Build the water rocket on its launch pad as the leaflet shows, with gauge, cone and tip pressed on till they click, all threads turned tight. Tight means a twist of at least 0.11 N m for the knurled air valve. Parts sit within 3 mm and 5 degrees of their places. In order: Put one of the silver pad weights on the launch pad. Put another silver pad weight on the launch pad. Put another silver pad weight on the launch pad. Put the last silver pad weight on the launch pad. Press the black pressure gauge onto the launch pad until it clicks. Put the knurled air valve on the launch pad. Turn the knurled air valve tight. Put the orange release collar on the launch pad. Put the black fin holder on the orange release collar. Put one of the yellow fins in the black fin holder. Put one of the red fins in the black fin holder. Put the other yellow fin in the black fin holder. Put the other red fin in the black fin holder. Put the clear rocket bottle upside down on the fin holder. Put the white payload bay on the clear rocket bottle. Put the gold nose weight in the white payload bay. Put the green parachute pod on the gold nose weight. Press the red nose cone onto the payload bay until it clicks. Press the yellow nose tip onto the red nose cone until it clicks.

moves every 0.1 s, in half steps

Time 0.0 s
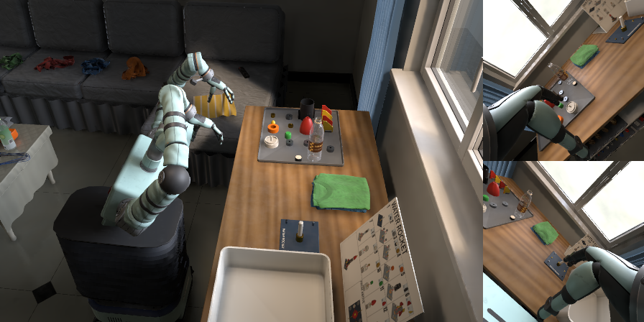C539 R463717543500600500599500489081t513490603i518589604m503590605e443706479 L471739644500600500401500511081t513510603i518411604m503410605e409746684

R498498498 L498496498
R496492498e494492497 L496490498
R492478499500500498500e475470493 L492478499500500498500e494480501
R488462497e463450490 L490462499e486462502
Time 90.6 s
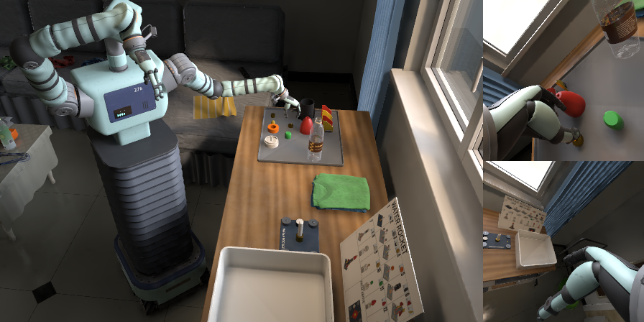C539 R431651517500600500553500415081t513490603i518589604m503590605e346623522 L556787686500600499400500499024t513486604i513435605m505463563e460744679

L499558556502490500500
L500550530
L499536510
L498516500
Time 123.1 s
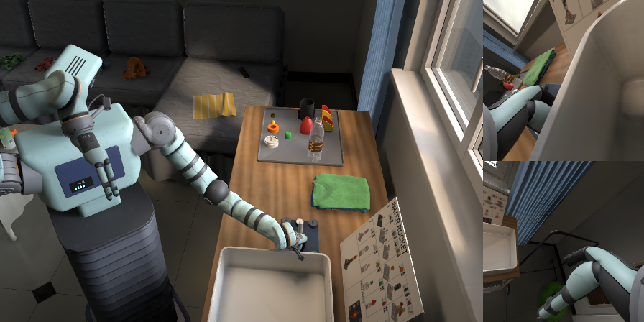C539 R421651417500600500553500415081t513490603i518589604m503590605e336623423 L544804486500600500437500422014t513480605i512442606m506464562e470753514

L498496500500528500500t501491498i502510497m500500498
L498496500500548500500m500500497e502506560
L498496500498576500500t500495499i501506499
L498496500498594500500i501505499m500500497
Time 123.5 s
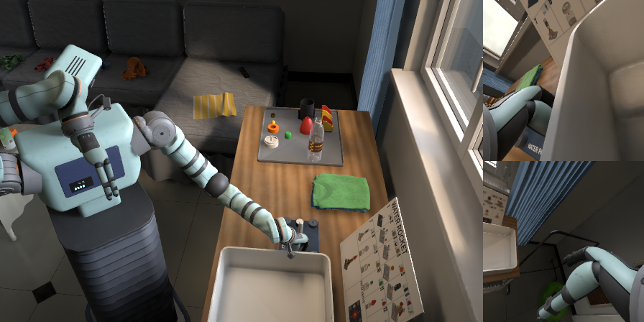C539 R421651417500600500553500415081t513490603i518589604m503590605e336623423 L544804486500600500412500452013t513479604i513444605m506463559e470754528

L498496500498600500500t500495499i501507499
L496496500498600502500t500494499i501508498m500500497e530454600
L496496498498600502500t501493499i501510498
L496496498498600502500t501493498i502512497m500500497
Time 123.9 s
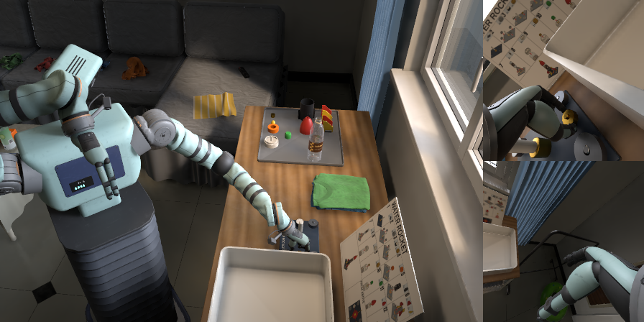C539 R421651417500600500553500415081t513490603i518589604m503590605e336623422 L544804486500600501401500517013t512478604i512442605m506463557e476746549

L494496500498602502500t501492498
L496496500496592502500m500500498
L498494502496576502500t503493499m500499498
L498494502498552500500t504493499
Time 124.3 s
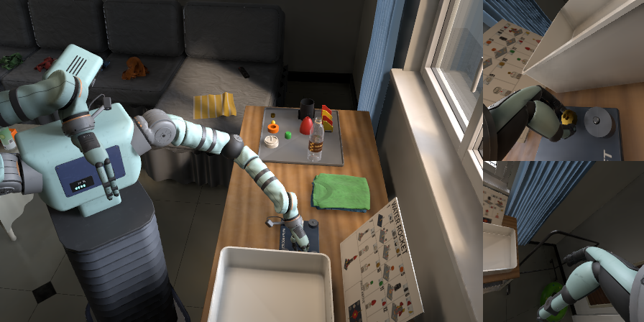C539 R421651417500600500553500415081t513490603i518589604m503590605e336623422 L544804486500600501442499581012t511477604i512442606m506463554e485732554

L496494500498524500500
hold
hold
L496494500500500500500
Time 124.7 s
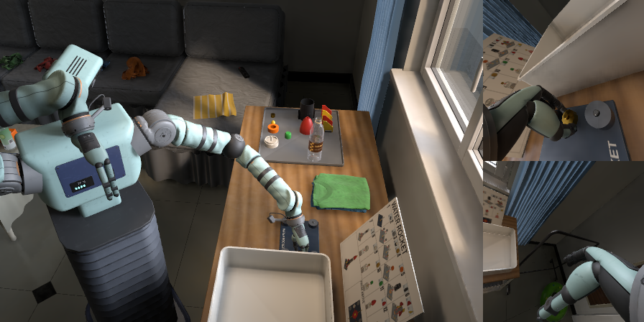C539 R421651417500600500553500415081t513490603i518589604m503590605e336623422 L545804486500600500451500587013t512478604i512442606m506462553e485732553

hold
hold
hold
L496496500500494500500t502493498i502511497
L494496500500484500500t501497499i501505499
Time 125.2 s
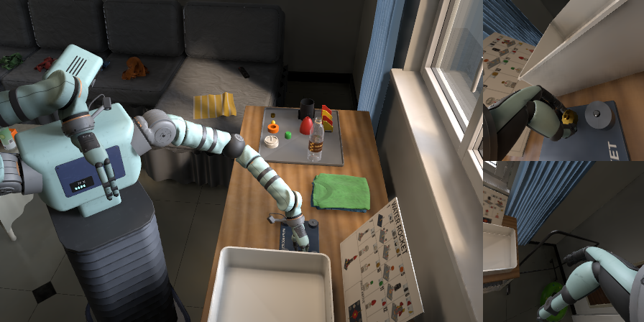C539 R421651417500600500553500415081t513490603i518589604m503590605e336623422 L545804486500600500448500586013t512478604i513442605m506462553e485732553

L494496500500472500500t500501500i500499500
L494496500500458502500i500499500
L496496500500434502500t500502500i500499500
L498496500500416500500t500503500i500499500
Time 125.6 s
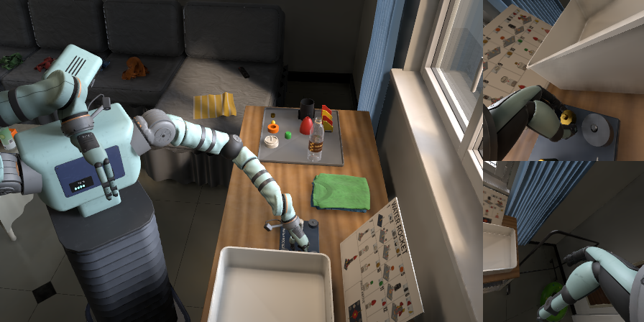C539 R421651417500600500553500415081t513490603i518589604m503590605e336623422 L544804486498600500419499559016t512479604i512439606m506462553e483734555

L500496502502406498500t500503500i500498500
L502494502502400496500
L500494500502398496500
L500496498502400498500t500501500m500501503
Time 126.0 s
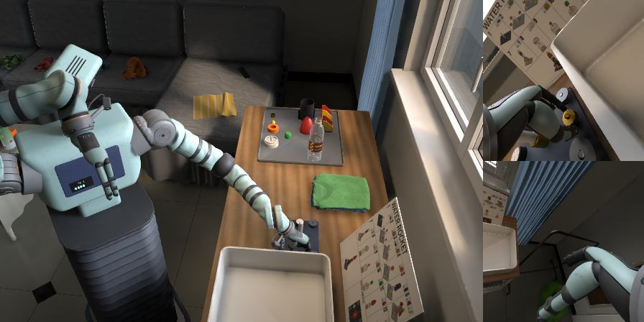C539 R421651417500600500553500415081t513490603i518589604m503590605e336623423 L544804486499600499401499488019t512481604i512438606m506462553e476747545

L498496498502400498500m500500505
L496496500504402498500t500501501i500501500m500500506
L496496500504414500500m499500505
L496496498504432500500m499500504
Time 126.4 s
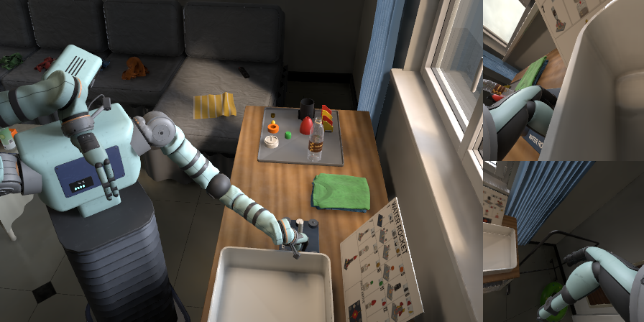C539 R421651417500600500553500415081t513490603i518589604m503590605e336623423 L544804486499600499430499429019t512482605i513438606m505463559e472753522

L496496498502460500500t501501500m500501503
L494496500502484500500m500500502
hold
Lm500500501
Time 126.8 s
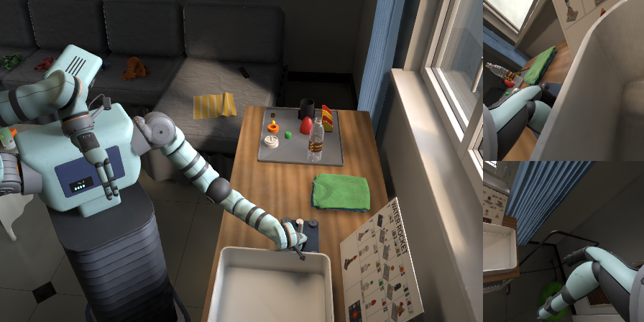C539 R421651417500600500553500415081t513490603i518589604m503590605e336623423 L544804486499600500440500420020t513483605i513438606m505463562e472752515

L498496498500502498500t500497500i500504500
L498496498500504498500t500494500i500507500
L498496500500508500500
L498496502500510500500t500497500i500503500
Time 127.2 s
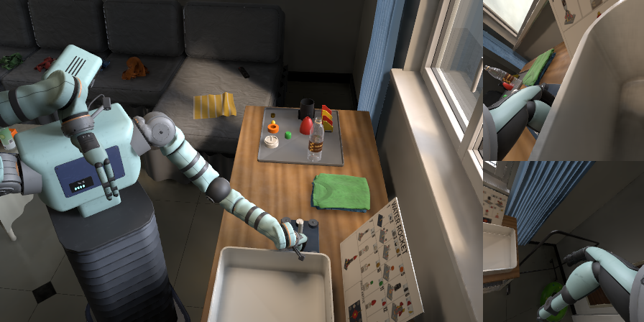C539 R421651417500600500553500415081t513490603i518589604m503590605e336623423 L544804486500600500436500423013t513479605i512442606m505464562e472752516

L498496502500514500500t500497499i501506498
L498496500500522500500t500493498i501510497m500500498
L498496500500534500500t501490497i502511497m500500497
L498496500500558500500
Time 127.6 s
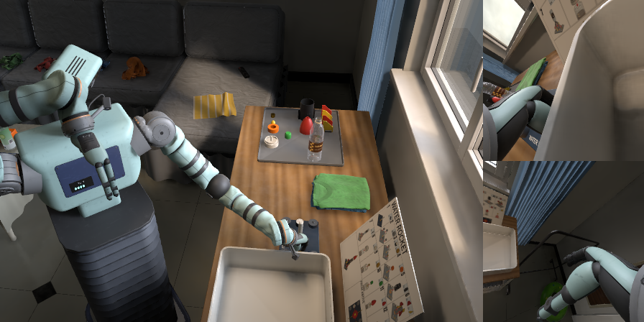C539 R421651417500600500553500415081t513490603i518589604m503590605e336623423 L544804486500600501421500439012t513478604i513444605m505464560e471753522

L498496500498584500500t500490497i502512497m500500497e512490601
L498496500498596500500m500500497
L496496502498598500500
L496496500498598502500t501490498m500500497
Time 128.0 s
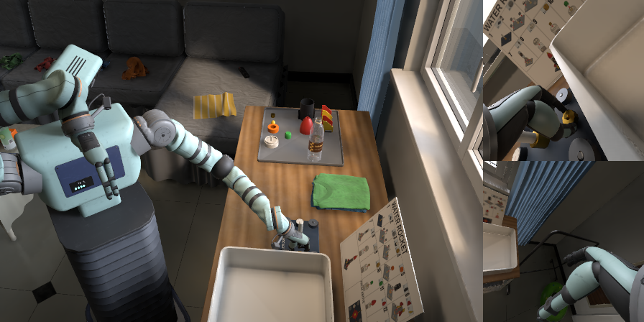C539 R421651417500600500553500415081t513490603i518589604m503590605e336623423 L544804486500600501400500507011t513477604i513444606m505464557e475749543

L496496500498598502500
L494496500498598502500
L494496500498598502500t501491498m500500498
L496496502496586502500
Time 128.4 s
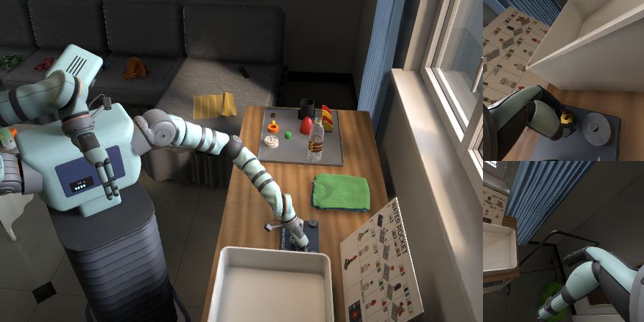C539 R421651417500600500553500415081t513490603i518589604m503590605e336623422 L544804486500600501431499572011t512476604i512442606m506463554e483734554

L500494502496566502500
L498494502498538500500t502493498m500499499
L496494500498514500500
hold
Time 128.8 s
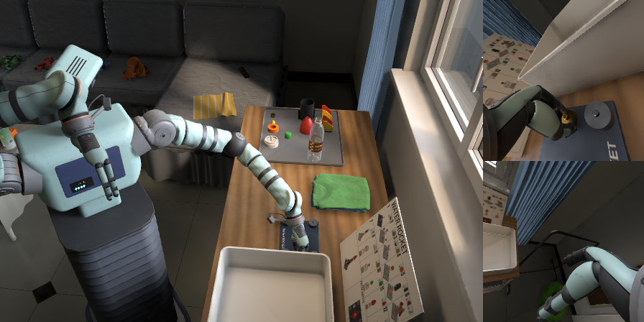C539 R421651417500600500553500415081t513490603i518589604m503590605e336623422 L544804486500600500451500587011t513477604i512443606m506463553e486730553

hold
L496496500500500500500
hold
hold
hold
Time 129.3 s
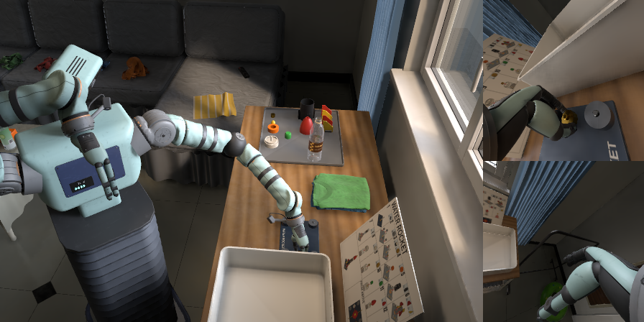C539 R421651417500600500553500415081t513490603i518589604m503590605e336623422 L544804486500600500451500587012t513477604i512443606m506463553e486730553

L496494500500494500500i502512497
L496494502500486500500t501497499i501505499
L496496502500472502500t500501500i500499500
L496496500500456502500i500499500e492508505
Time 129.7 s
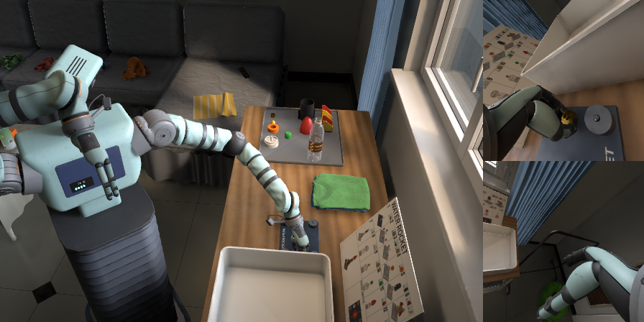C539 R421651417500600500553500415081t513490603i518589604m503590605e336623423 L544804486499600500438500578013t512478604i512441606m506463553e486729554

L494496498502434500500t501502500i500499500e470546500
L498496500502414500500t500503500i500499500
L502496504500402498500t500504500i500497500
L502496502502400496500
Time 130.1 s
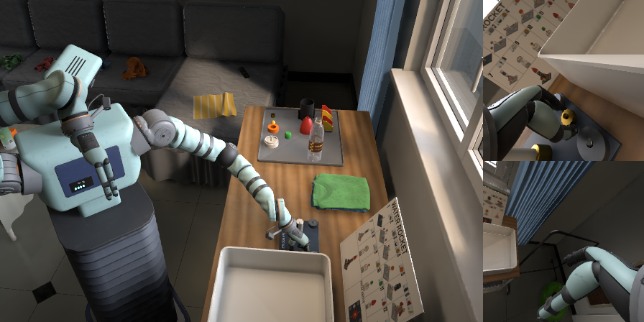C539 R421651417500600500553500415081t513490603i518589604m503590605e336623423 L544804486498600499403499525018t512481604i512438606m506463553e479741552

L500494500502402496500t500501500
L500494498502402498500t500501500m500501504
L498496498502402498500m500501506
L496496498504406498500i500501499m500501506
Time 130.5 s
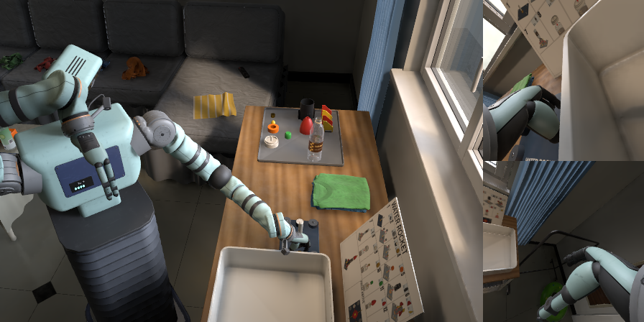C539 R421651417500600500553500415081t513490603i518589604m503590605e336623423 L544804486499600498411499454019t512482604i512437606m506464557e473752533

L496496500504416498500t500501501m500500505
L496496498504434500500m500500504
L496496498502462500500
hold
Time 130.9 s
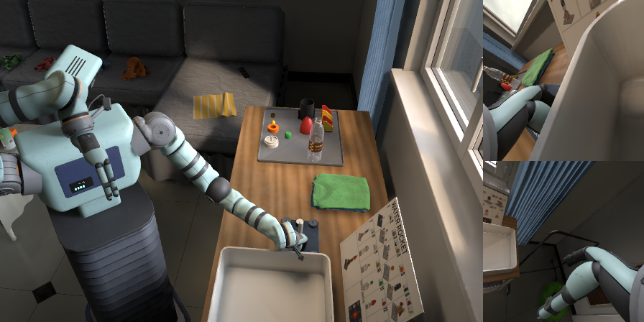C539 R421651417500600500553500415081t513490603i518589604m503590605e336623423 L544804486500600499436499423019t512483605i512438605m506464562e472752516

hold
L498496500502504500500t500496500i500502501
L498496500502508500500t500494500i500504501
L498494502500510498500t500494500i500505500
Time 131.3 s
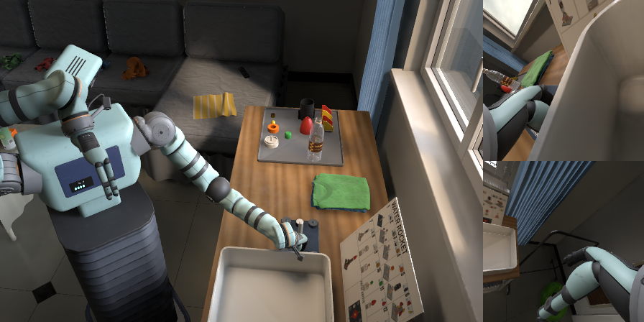C539 R421651417500600500553500415081t513490603i518589604m503590605e336623423 L544804486500600500434500425014t512479605i512440606m506464562e472752517

L498494502500514498500t500498499i500503499
L498496502500524500500t501494498i501506498m500500499
L498496502500536500500t501490497i501510498m500500497
L498496500500560500500t501488497i502510498e509496574
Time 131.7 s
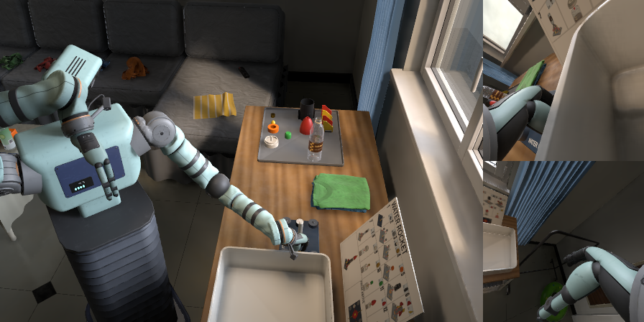C539 R421651417500600500553500415081t513490603i518589604m503590605e336623423 L544804486500600501418501443012t513478604i512444605m506464560e471754523

L498496502500584500500m500500497
L498496502498594502500m500500497
L498496500498596502500t500489497
L496496500498598502500m500500497
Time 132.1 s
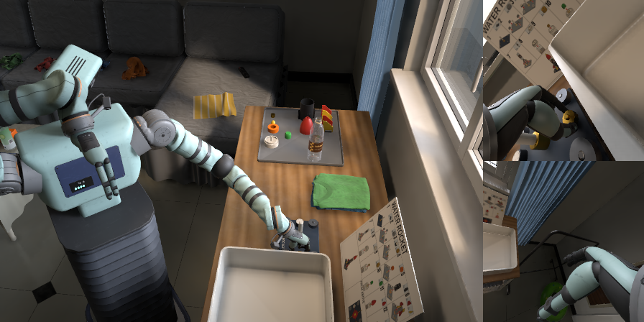C539 R421651417500600500553500415081t513490603i518589604m503590605e336623423 L544804486500600501401500510011t513477604i513443605m506464557e475748544

L496496500498598502500
L496496500496598502500e545424547
L496496500496596502500t500491498i501511497m500500498
L498496502498582502500
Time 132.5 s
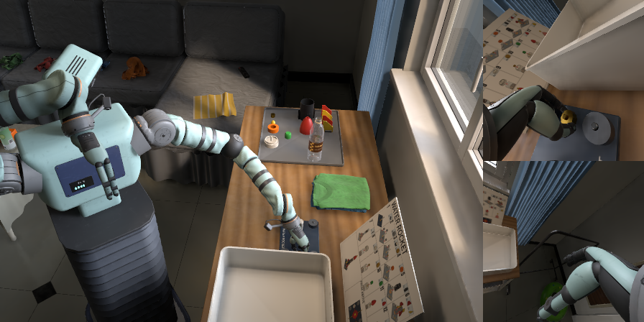C539 R421651417500600500553500415081t513490603i518589604m503590605e336623422 L544804486500600501432499574010t512476604i513442605m506464554e484733554

L498494504498562500500
L498494502498536500500t502492498m500499499
L498494500
L498494500498502500500
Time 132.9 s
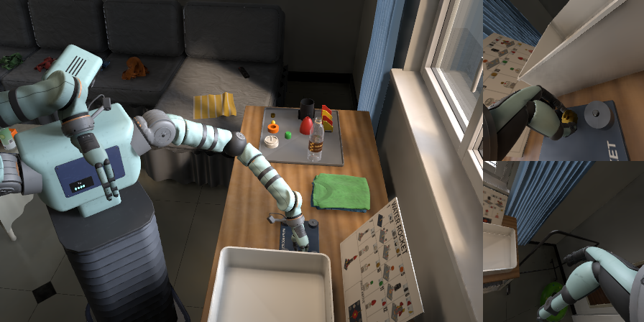C539 R421651417500600500553500415081t513490603i518589604m503590605e336623422 L544804486500600500451500587011t513476604i513443605m506463553e487729553

hold
hold
L496494500500494500500t500493499i501509498
L496494500500486500500t500498500i500503500
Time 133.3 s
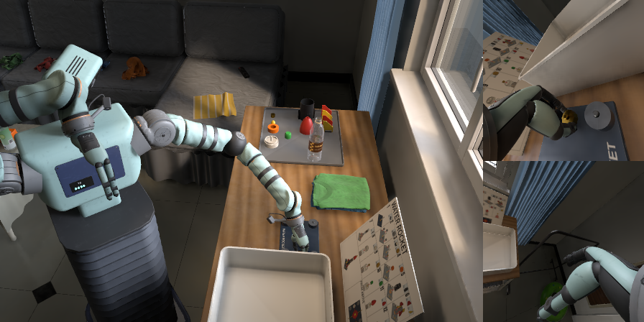C539 R421651417500600500553500415081t513490603i518589604m503590605e336623422 L544804486500600500448500585012t513477604i513443605m506463553e487729553

L496496502500474500500t500501500i500499500
L496496500500458500500i500499500e492510506
L494498498500434500500t501502500i500498500e468550500
L498498500500412500500t501503500i500498500
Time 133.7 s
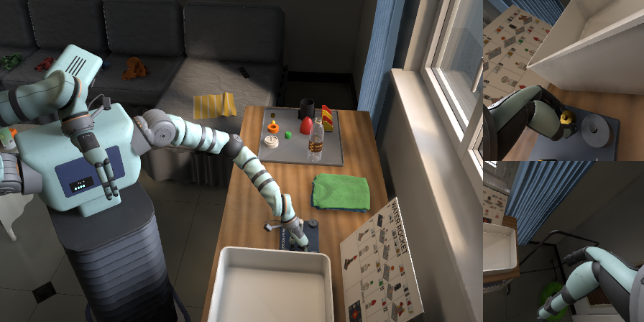C539 R421650417500600500553500415081t513490603i518589604m503590605e336623423 L544804486499600500419499558015t513478604i513439606m506463553e484733555

L502494504502400498500i500498500
L500494500502398498500
L498496498502400498500t499502500m500501503
L498496498502400498500t499502500m500501506
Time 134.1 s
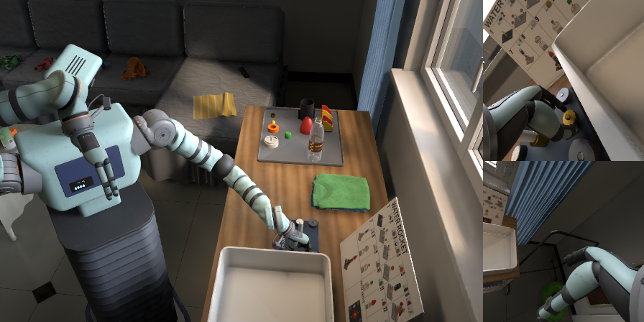C539 R421651417500600500553500415081t513490603i518589604m503590605e336623422 L545804486500600499401499485018t513481604i513438606m506463555e475748544

L496496500502400498500t499502500m500501506
L494498498504404500500m500500505
L494498498504416500500
L494498498502434500500
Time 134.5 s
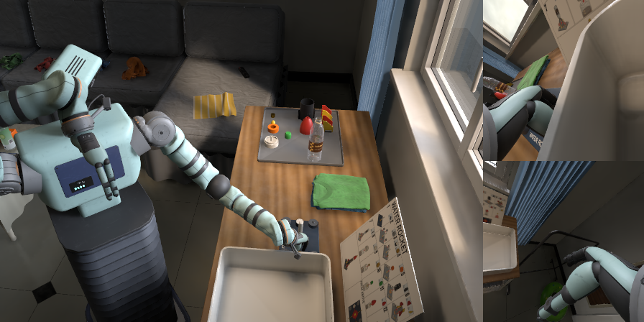C539 R421651417500600500553500415081t513490603i518589604m503590605e336623423 L545804486501600499432500426019t512482604i512438606m506464561e471753521

L496496498502462500500m500500501
L496496498m500500501
hold
Lt500501500
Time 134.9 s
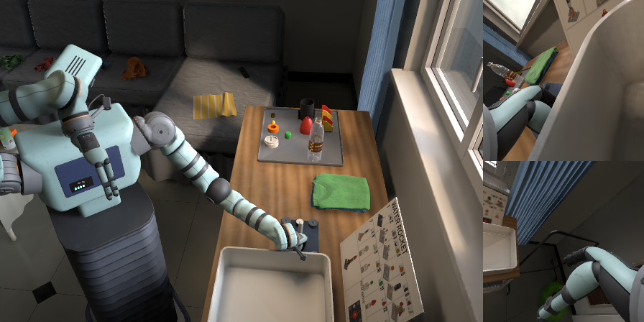C539 R421651417500600500553500415081t513490603i518589604m503590605e336622423 L544804486501600500441500420019t512482604i513438606m506464561e472751514

Lm500500501
hold
L496496498
hold
hold
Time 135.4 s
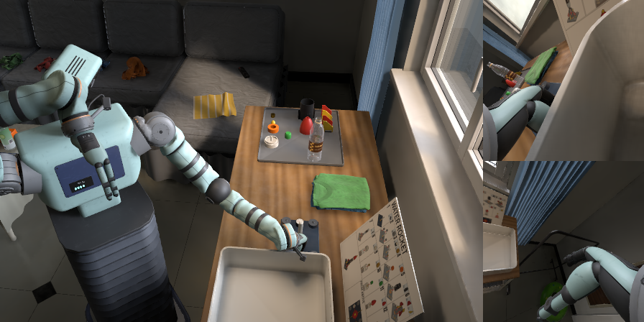C539 R421651417500600500553500415081t513490603i518589604m503590605e336622423 L544804486500600500440500420020t512483604i513438606m506464562e472751514

hold
L498496500500502500500t500495500i500506500
L498496500500508500500
L496496500500512500500i500506500
L496496500500514500500t500496500i500501499
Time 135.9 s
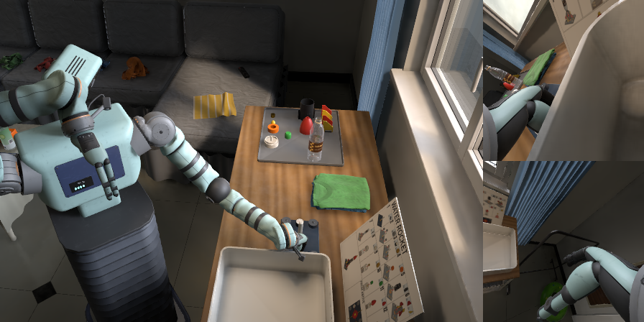C539 R421651417500600500553500415081t513490603i518589604m503590605e336622423 L544804486500600500437500422014t512480604i512441606m506464562e471752516

L498496500500522500500i501506499e504504530
L498496502500536500500t501494499i502510498m500500498
L498496502498562500500t501491498i502513497m500500497
L498496500498586500500
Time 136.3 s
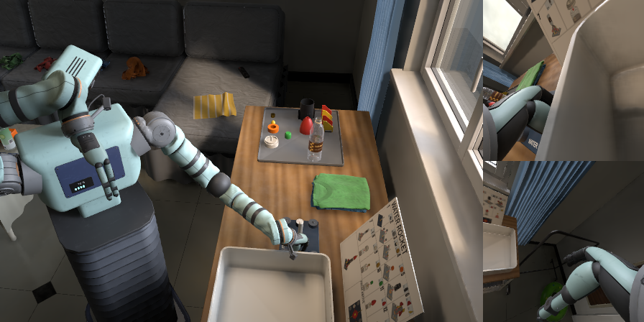C539 R421651417500600500553500415081t513490603i518589604m503590605e336623423 L544804486500600501416501445012t513478604i513443605m506464561e472753527

L498496500498596500500t500490497i501513497m500500497
L496496500498598502500e528456600
L496496500498600502500m500500497
L496498500498600502500
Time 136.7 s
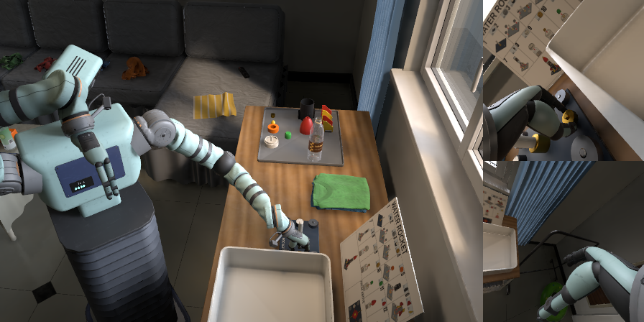C539 R421651417500600500553500415081t513490603i518589604m503590605e336623423 L544804486500600501402500517011t513476604i512443606m506464558e477745548

L496498500498600502500
L494496500498598502500t501493498i502513496m500500497
L496496502496584502500t502494499i502513497
L500494504496566500500i502513497
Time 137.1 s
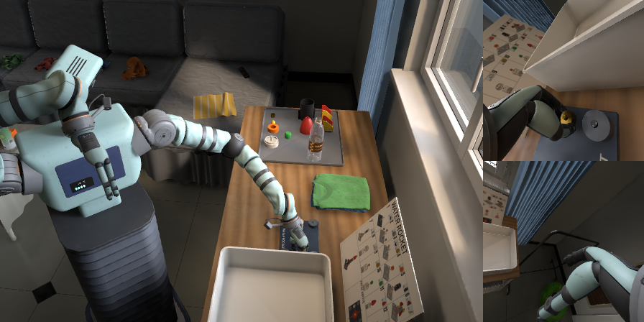C539 R421651417500600500553500415081t513490603i518589604m503590605e336623422 L544804486500600501437499578011t511476604i512442606m506464554e486731554

L500492502498536500500t503493499m500499499
L498494500498512500500t501492498i502513496
hold
Lt500493498i502511497m500499499
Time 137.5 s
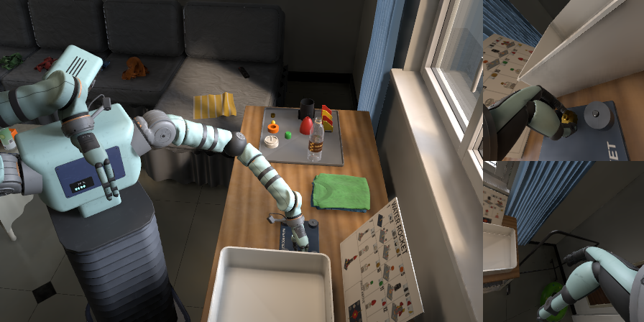C539 R421651417500600500553500415081t513490603i518589604m503590605e336623423 L544804486500600500451500587011t513477604i512443606m506463553e487730553

Lt500495499i501508498
L496494500500494500500t500498500i500503500m500501500
L496494500500486500500t500501500i500499500m500501501
L496496500500472500500t500501500
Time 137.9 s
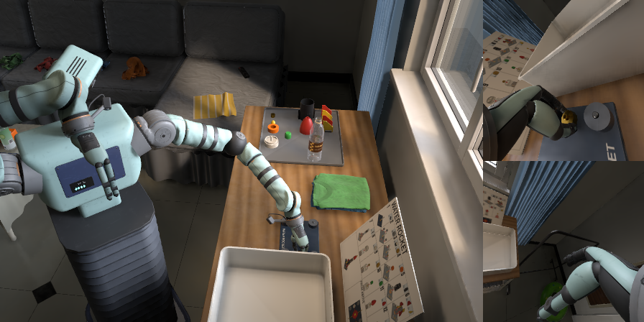C539 R421651417500600500553500415081t513490603i518589604m503590605e336623423 L544804486500600500447500585013t512477604i512442606m506463553e487729554

L496498500500456502500t500502500i500499500
L496498498500432502500t500503500i500499500e470548498
L498496500502410500500t500504500i500497500
L502494504502398496500i500497499
